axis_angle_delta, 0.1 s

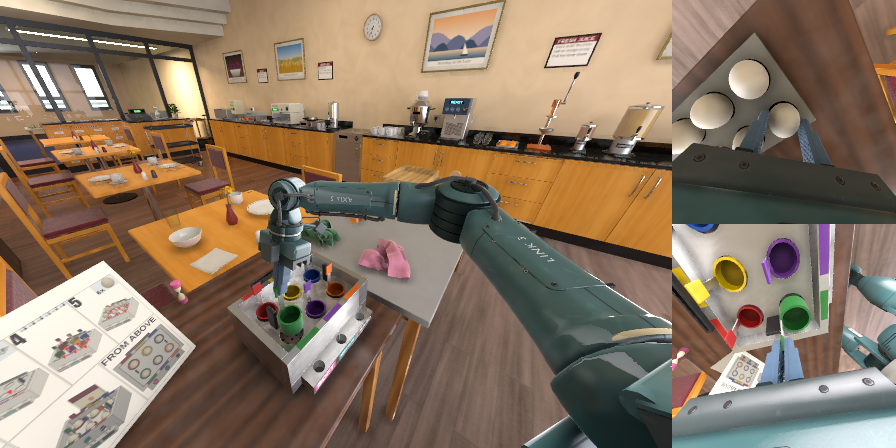R 496 -34 219, -15 21 -97, -85 -53 2, 4. L 352 696 45, 1 0 -100, 96 -28 1, 42. Base. Camera 115 -30 583, 82 -29 -49, -33 -94 0

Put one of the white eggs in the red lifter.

right position: 0.0 0.0 0.1; rotation: 0.67 -0.47 0.57 0.3; gripper: 0.6
left position: 0.0 0.0 0.0; rotation: -0.08 -0.22 0.97 0.1; gripper: 4.0
base: 0.0 0.0 0.0
